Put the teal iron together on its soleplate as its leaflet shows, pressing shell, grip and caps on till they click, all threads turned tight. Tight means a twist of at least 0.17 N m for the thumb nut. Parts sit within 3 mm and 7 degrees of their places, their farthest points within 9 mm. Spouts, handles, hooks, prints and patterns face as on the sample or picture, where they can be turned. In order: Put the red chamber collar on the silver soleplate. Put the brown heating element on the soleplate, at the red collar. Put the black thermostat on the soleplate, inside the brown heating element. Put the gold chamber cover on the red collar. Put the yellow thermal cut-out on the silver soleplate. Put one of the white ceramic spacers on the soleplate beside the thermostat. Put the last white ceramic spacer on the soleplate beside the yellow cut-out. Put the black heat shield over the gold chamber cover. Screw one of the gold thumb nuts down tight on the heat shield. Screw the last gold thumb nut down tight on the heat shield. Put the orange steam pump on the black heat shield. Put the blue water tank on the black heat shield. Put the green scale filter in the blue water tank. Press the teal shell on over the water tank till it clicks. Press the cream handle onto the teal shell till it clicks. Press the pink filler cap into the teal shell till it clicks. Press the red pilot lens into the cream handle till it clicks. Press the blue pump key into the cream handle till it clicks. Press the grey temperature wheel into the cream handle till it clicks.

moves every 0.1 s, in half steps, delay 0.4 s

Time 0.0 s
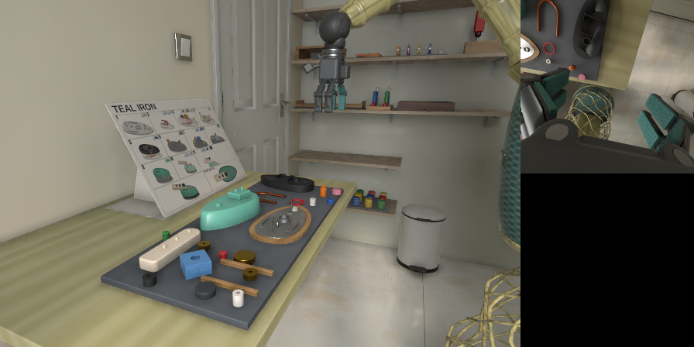C514 R553515499500600500551500586112e655402529

hold
B500500504
B500500513
B500500526
R498500496 B500500538
B500500549
R498500498 B500500558
R498500498 B500500566
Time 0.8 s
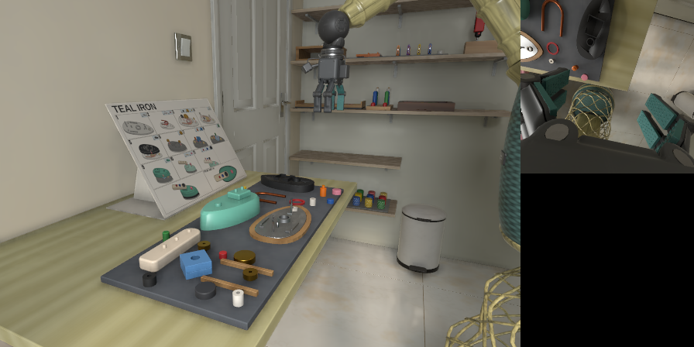C514 R552515497500600500549500587112e653402528

B500500572
B500500574
B500500574
B500500573
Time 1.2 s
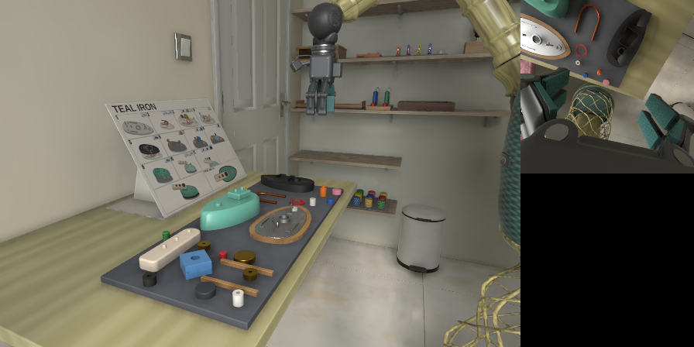C514 R542515476500600500536500593112e638402522

B500500569
B500500563
B500500554
B500500544
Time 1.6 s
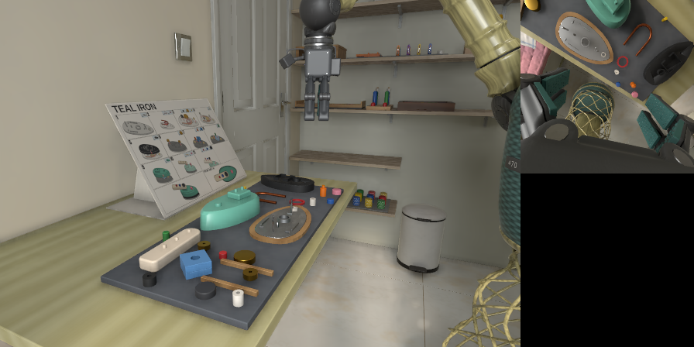C514 R533515442500600500515500599112e616402508

B500500532
R500500502 B500500520
hold
R502500504
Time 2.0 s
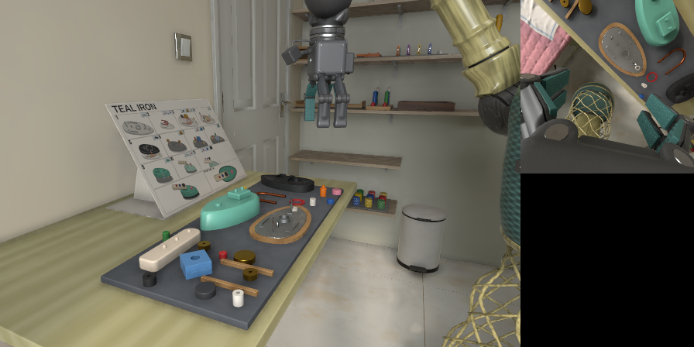C514 R531515408500600501494499600112e600402492

hold
R500498500
hold
hold
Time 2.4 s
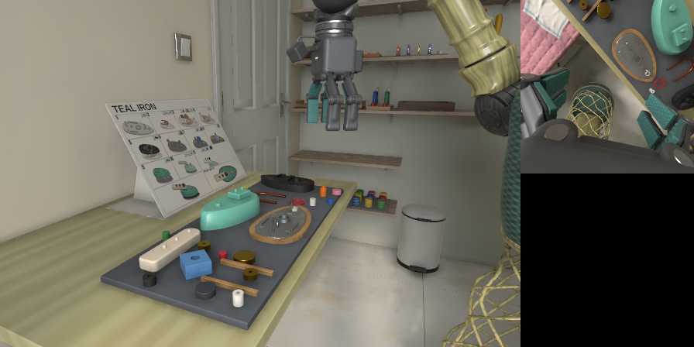C514 R532515400500600500489500599112e595402485

R500500502500500500460
R499506510500506502460
R496514522500512504460
R492526541499520508460
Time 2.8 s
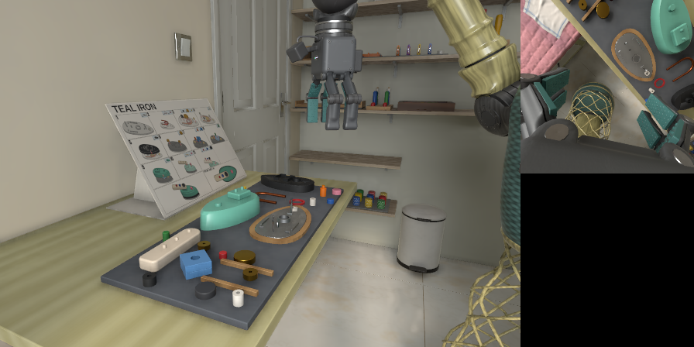C514 R532515401500600500489500599112e595402486

R490540559499528510478
R489548573501536512500e526484501
R486552583503540512500e527484491
R486554585503542514500e527482474
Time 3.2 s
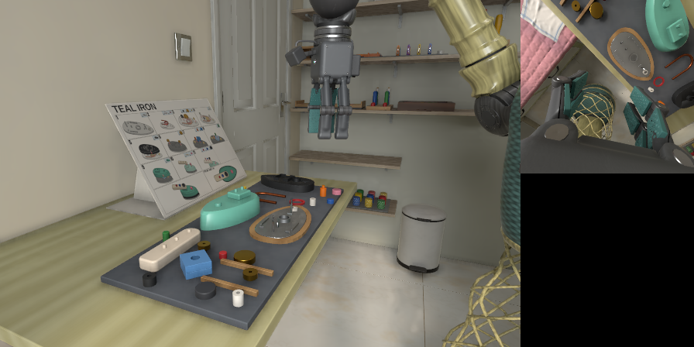C514 R531517405498600500495500600062e596401486

R485554587505542515500e522482458
R485554587507542513500e516486441
R484556585507542513500e509492431
R484556585509542513500e502498420
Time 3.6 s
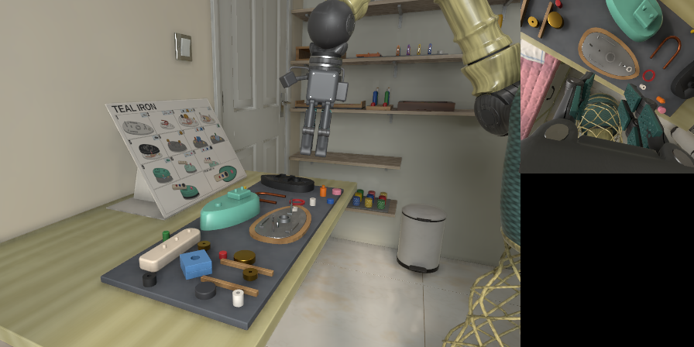C514 R528529421490599502523500597051e601398486

R486558583509542513500e491506411
R487564575509538511500e475516407
R490568565509532509500e463528408
R494566544507522507500
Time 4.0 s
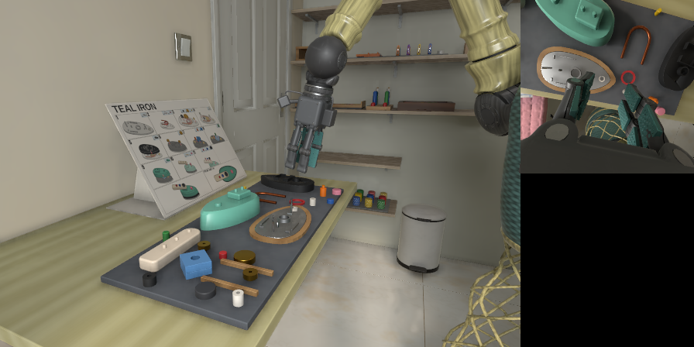C514 R525541440482598510552501585051e605395476

R496554524506512503500
R497534510
R500520502
R502508500500500502500
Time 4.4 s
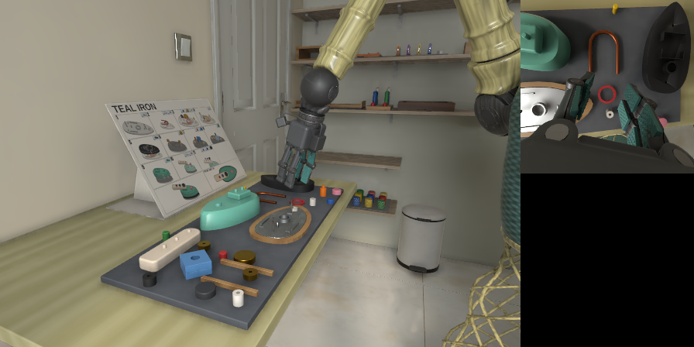C514 R522556456480596521573501568051e599399458

hold
hold
hold
R503510494
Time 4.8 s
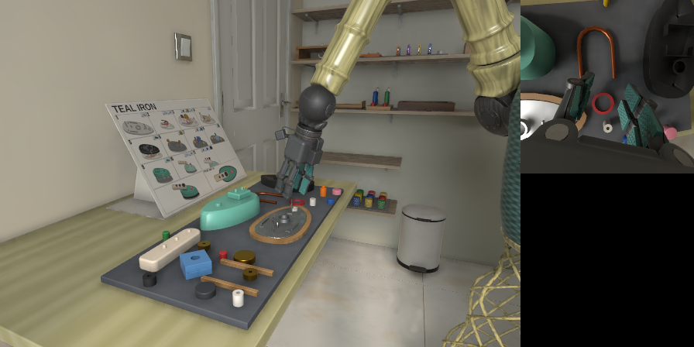C514 R522563458480595523575500566051e594403450

R507518491
R505520492
R502514498
R500508500
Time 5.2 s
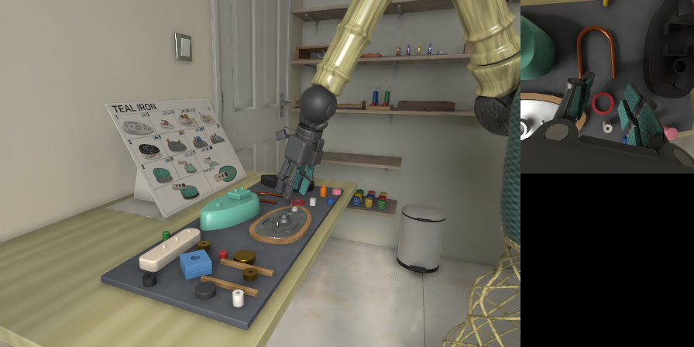C514 R522563458479595523575501566051e594404449

R500504500
hold
hold
R500502500500500500485
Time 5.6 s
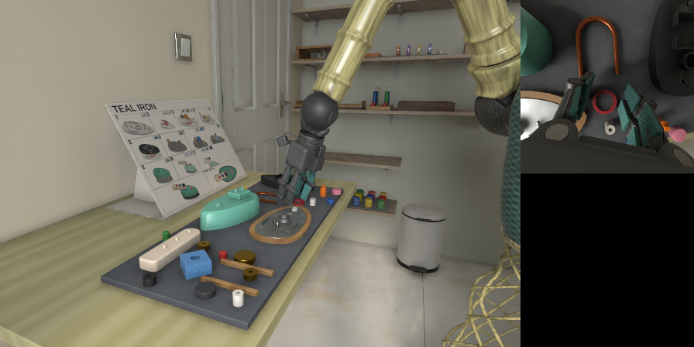C514 R523566457480595523575500566051e592406445

R500500500
hold
hold
hold
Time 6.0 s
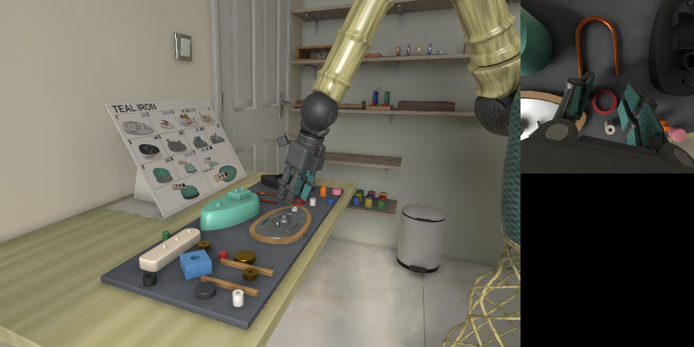C514 R523566457480595523575500566051e592406446

R500490498
R500476496
R495454485e527476527
R491440469
R483444446
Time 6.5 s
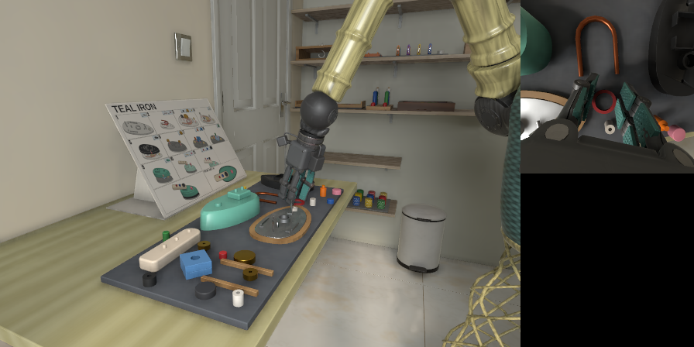C514 R523566457480595523575500566039e592406446

R475458423
R469472408
R467488406e487516471
R471510411e473526463
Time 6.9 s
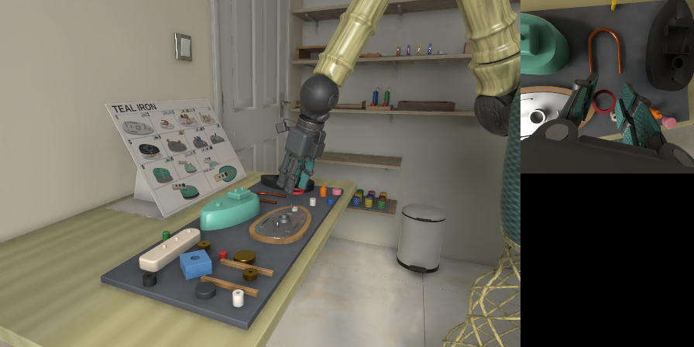C514 R521556452480595523575500566039e598401450

R474530421e469532453
R481542448e470532457
R492544477e475528469
R498532496e483518484
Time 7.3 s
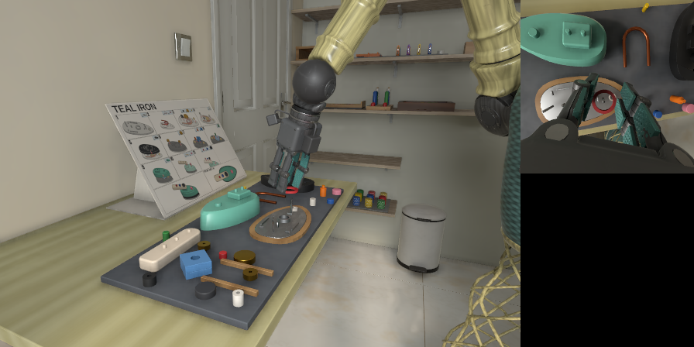C514 R515551432480595524576500565039e598402445

R502518500e493508493
R502508500e496502498
hold
R500500500
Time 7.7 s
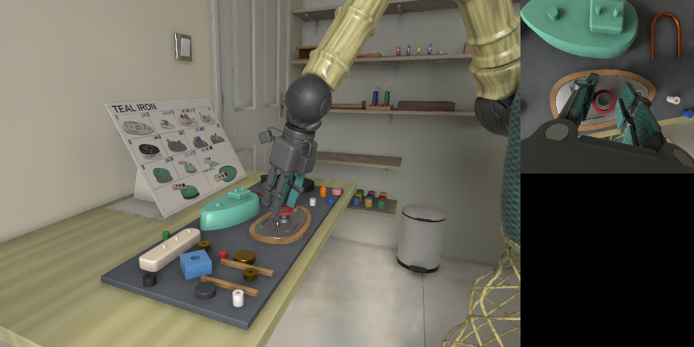C514 R511559423480595524576499565039e592409436

hold
hold
R500502500
R502504502
R502508502
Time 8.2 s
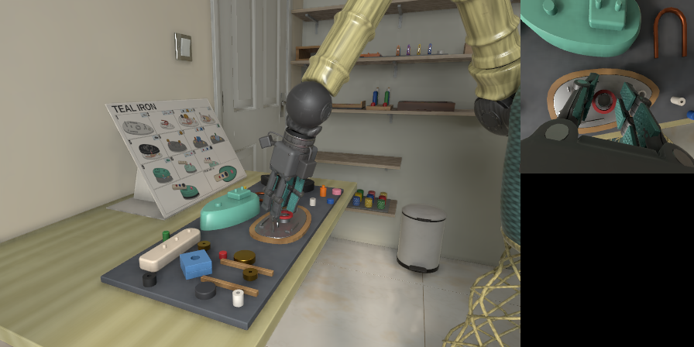C514 R512561423480595524576500566039e591410434

R500510500
R500510500
R500510500
R500510500
R500506500
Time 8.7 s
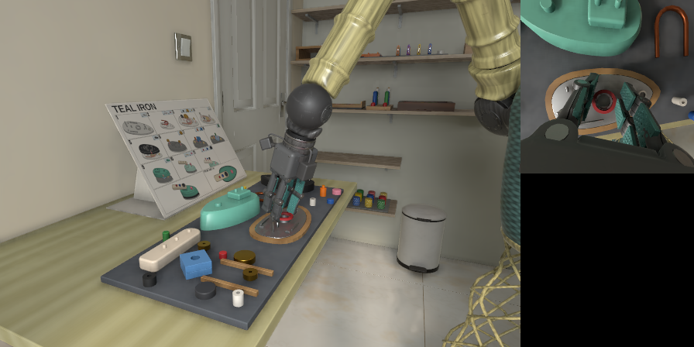C514 R512562423480595523575500566039e590410434

R500500500
hold
hold
hold
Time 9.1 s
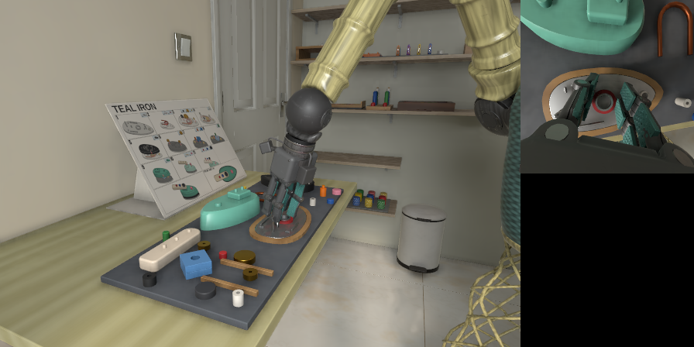C514 R512564423480595524576500566039e589412433

hold
hold
R500500500500500500505
hold
hold
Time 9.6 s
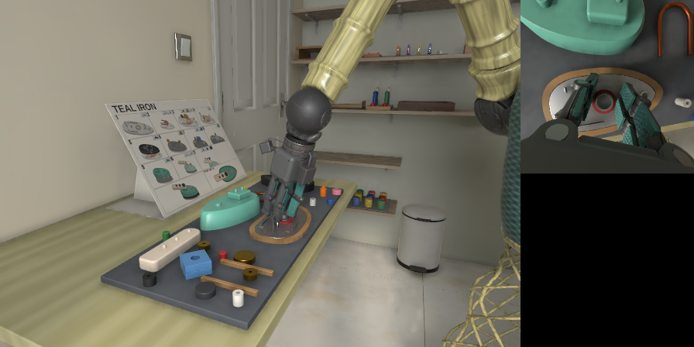C514 R512564423480595524576500566039e589412433

hold
hold
hold
hold
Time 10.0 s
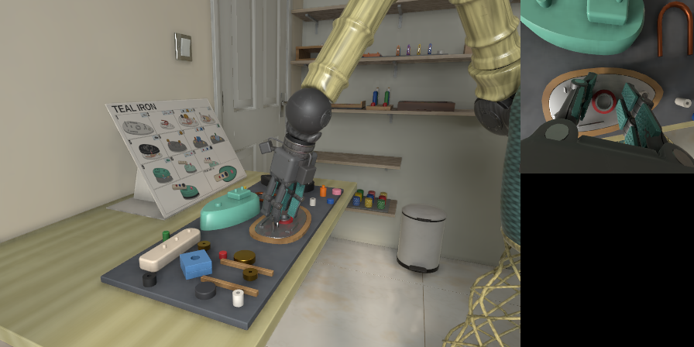C514 R512564423480595524576500566044e589412433

R500488500
R500472500
R499450508498498500500
R494438523496494498533
R483444553493488491500
R474462582489482487500e476486662
R468486597485480486500e464506679
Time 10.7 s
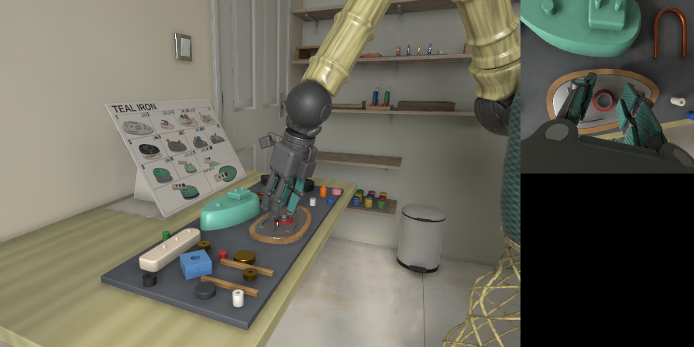C514 R512560423480595523575500566044e591410434

R468502601485478484500e463524673
R468508599487478485500e464538663
R468514597489478485500e469548652
R471526594491478485500e469558632
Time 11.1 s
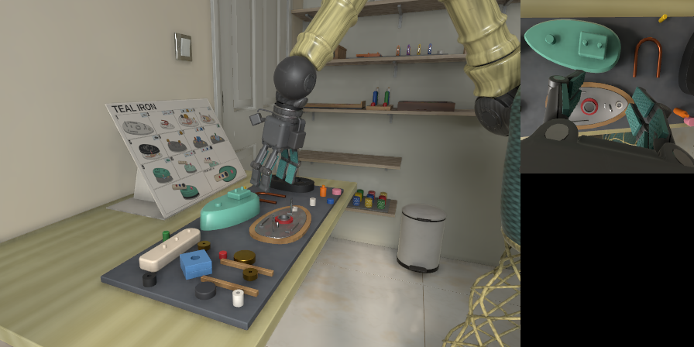C514 R507549437484598515568500573077e591404458

R476542582493482485500e467564605
R483552553495488491500e468552559
R492552523498494496500e472536519
R497534506
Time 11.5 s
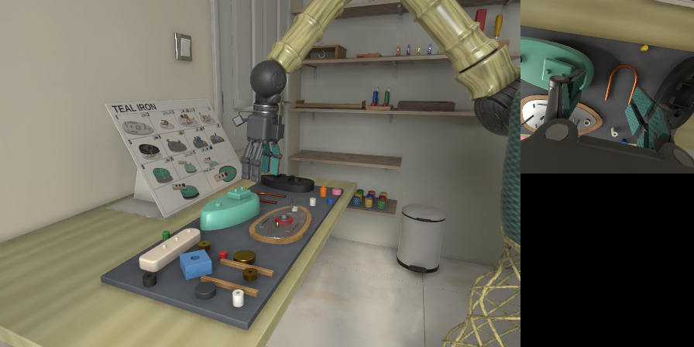C514 R501551456493600504556501583077e583412495

R500518498
R500506498
hold
hold
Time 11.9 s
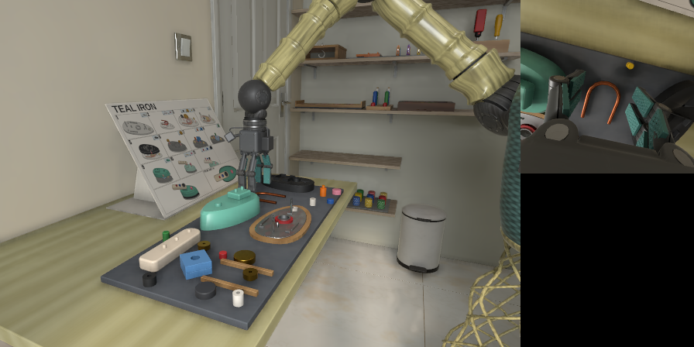C514 R497562468500600500547500588077e576424510

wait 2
R500512498
R502522498500502500500
R500522498
R500514498
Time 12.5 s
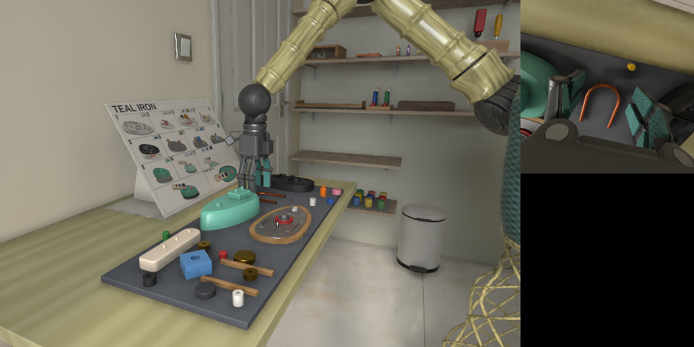C514 R497564468500600500547500588077e575425509

R500506500
R500502500
hold
hold
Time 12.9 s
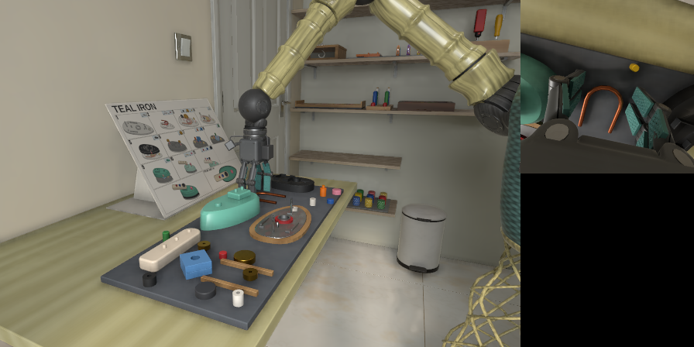C514 R497567468500600500548500588077e573426508

R502500500
R502502500
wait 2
R500498498500500500490
R500496498500500500490
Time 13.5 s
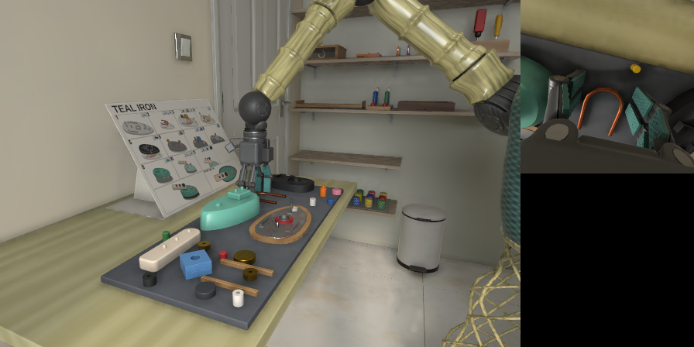C514 R497569468500600500548500588077e573427508

R500496500500500502487
hold
hold
hold
R500488500500500500495
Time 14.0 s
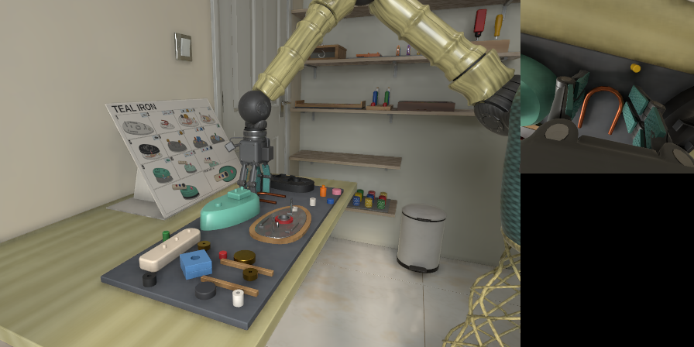C514 R497568468500600500548500588067e573426508

R500470498500502500500
R505444490500510500500e526474503
R510428479500520500500
R518438462500536500500
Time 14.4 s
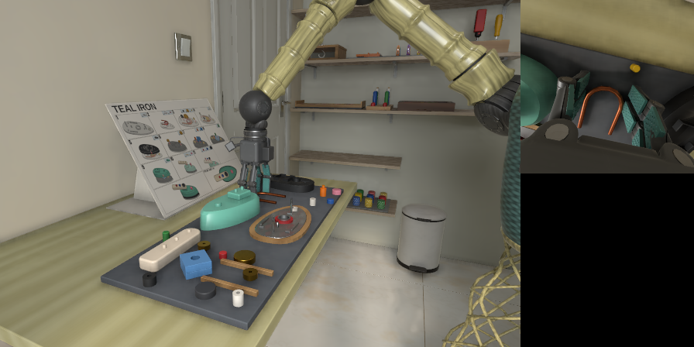C514 R497568468500600500548500588065e573426508

R525458446500552498500
R526480438500558498500
R526492438500560500500e512470421
R526496440498560500500e512474423
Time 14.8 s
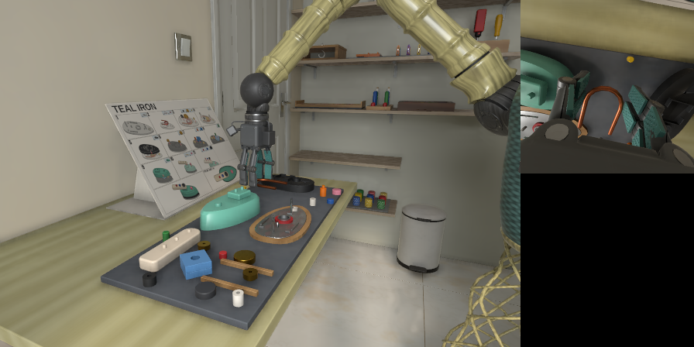C514 R498556465499600500558501581065e579420507

R526496442498560500500e516476419
R526496440498560500500
R528496440500560500500
R526496440500558500500
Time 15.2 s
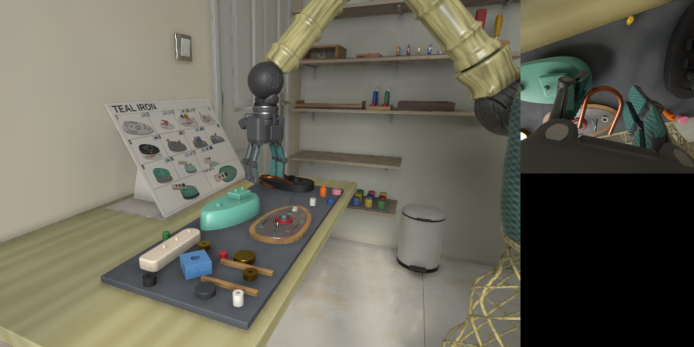C514 R504552454500600501585500553065e583411490

R526500440498558500500
R526514440498558500500e514498419
R523530446500556500500e506506422
R518544464500538500500e490518441
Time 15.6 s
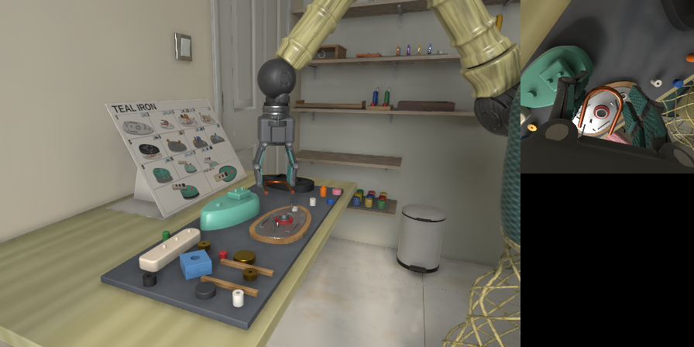C514 R510551439500600500600500504065e587406470

R508552481498518500500
R503540494498506500500
R500522500
hold
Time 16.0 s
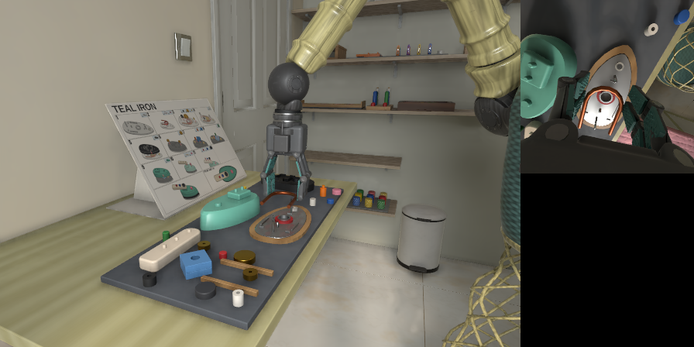C514 R516556427500600501593500462065e590406451

hold
R500500500
hold
hold
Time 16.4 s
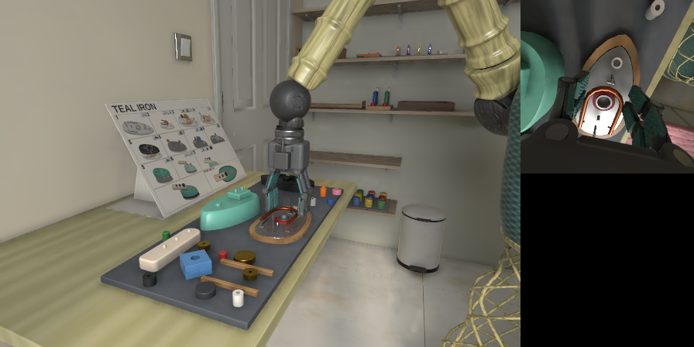C514 R516563426500600500591500458065e586410447

R500500500
R502502500
R502506500
R500510500
R500512500
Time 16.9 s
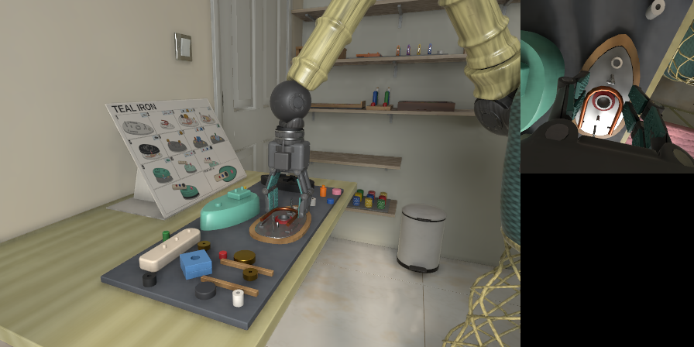C514 R516563426500600500591500458065e586410446

R500512500
R502510500
R502506500
hold
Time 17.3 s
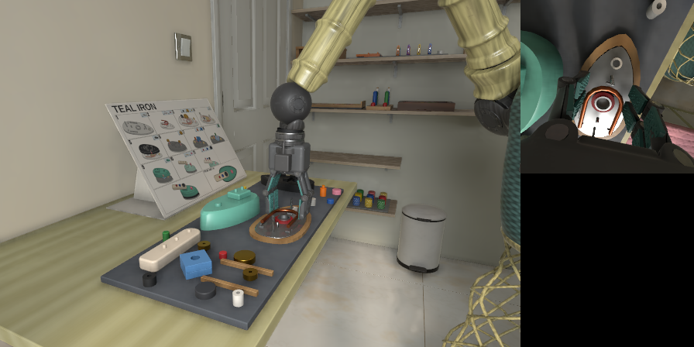C514 R516564426500600500591500458065e585410446

hold
R500500500
hold
hold
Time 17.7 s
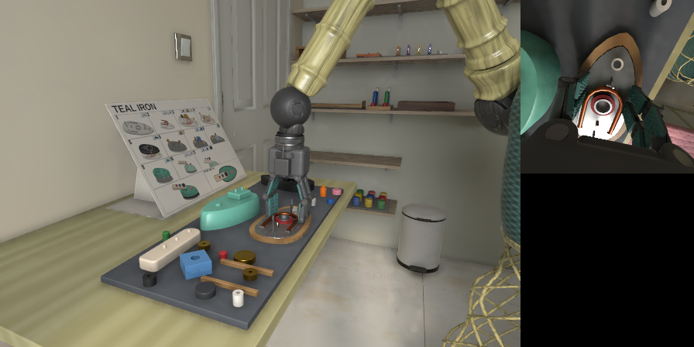C514 R516566426500600500591500458065e584411446

hold
R500500500500500500510
R500500500500500500505
hold
hold
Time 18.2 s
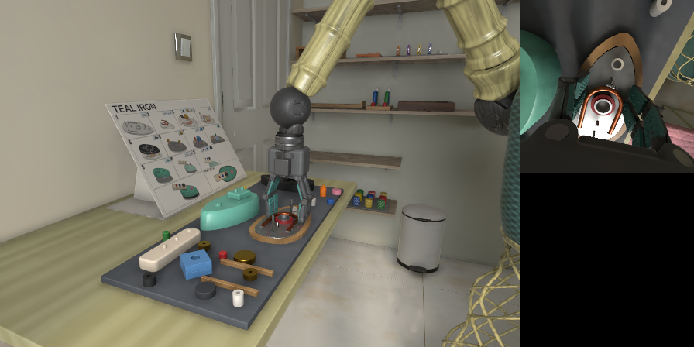C514 R516566426500600500591500458065e584411446

hold
hold
R500490500
R500476498500498500460
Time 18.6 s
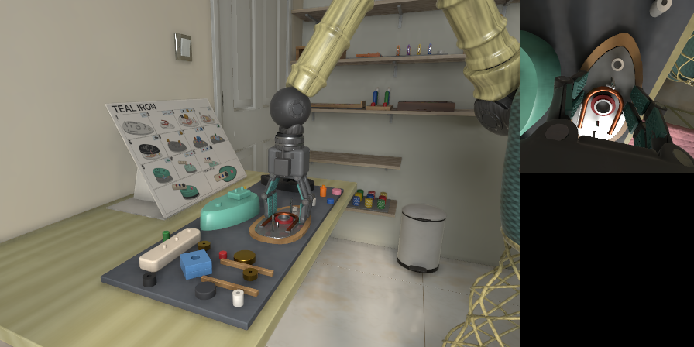C514 R516566426500600500591499458070e584412446

R495454491500492500460
R484440482500484500460
R464446462500466500471
R449466443500450500500e479514514
R440486434502442500500e461528512
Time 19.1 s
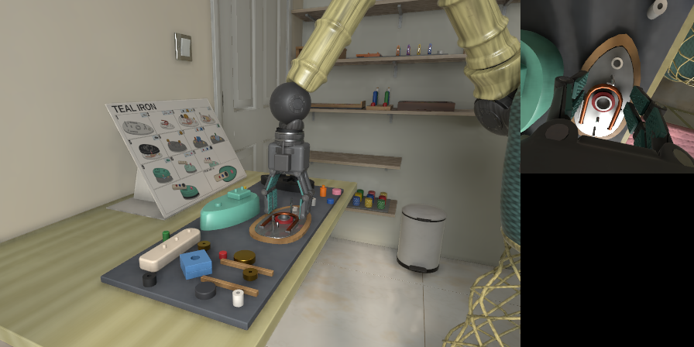C514 R516564426500600500591499458070e586410446

R440498434502442500500
R440502436500442500500
R440504436498442500500
R440506436498442500500
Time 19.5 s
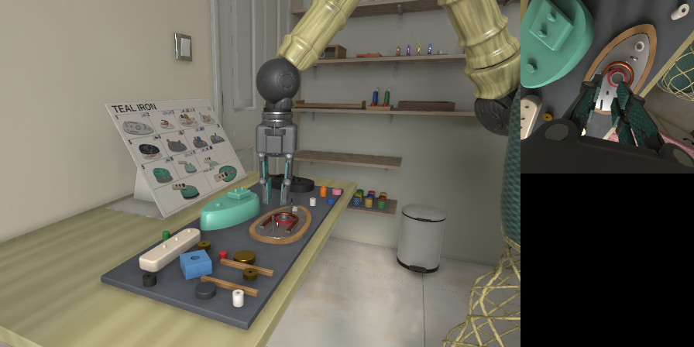C514 R507553416500600500599500487025e586409449

R442506434500442502500
R442504432500440502500
R442504432500440502500e448562497
R440506436500442502500e450568495
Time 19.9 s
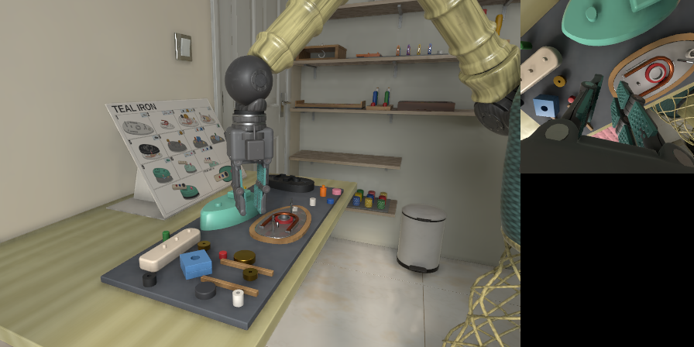C514 R495553404501600500596499526025e575419450

R440506436498442500500e455570484
R442504434498442500500e458572476
R442504432500442502500e461576472
R442508434500442502500
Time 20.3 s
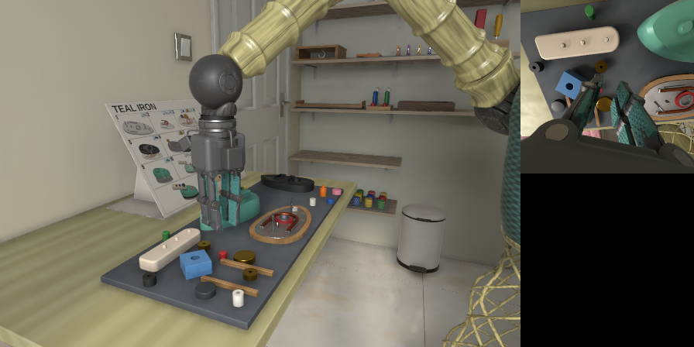C514 R480554388500600501571499570025e564432448

R444512438500444502500
R455518449500454502500
R468522463498466502500
R482520480498482502500
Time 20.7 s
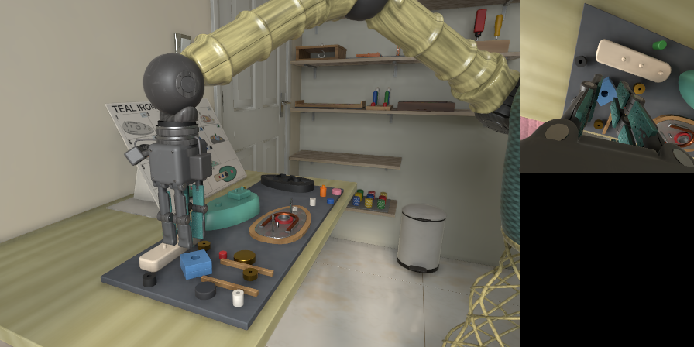C514 R467555373501600500534499594025e554448443

R493516491500494502500
hold
hold
hold
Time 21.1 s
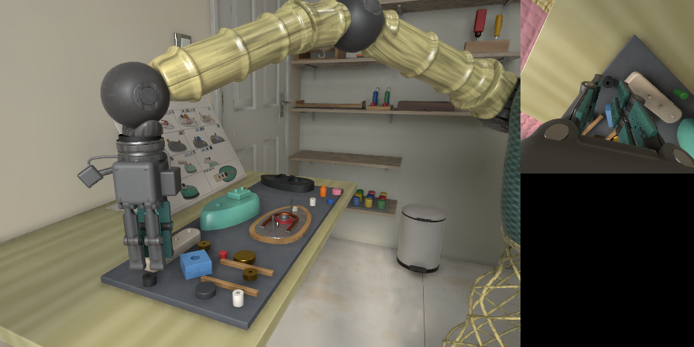C514 R458559364501600500503500600025e548466434

hold
R498506504
R495512506
R497520506
